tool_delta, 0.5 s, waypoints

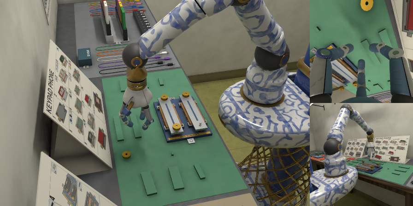R -58 688 777, 0 100 1, -66 -1 75, 39, tips 0 -28 146, 24 14 146, -24 14 146. Base. Camera 768, -1 62 79, 100 1 0

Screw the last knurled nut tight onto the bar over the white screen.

R565474508500501394501t500500500i500500500m500501500 B500500500
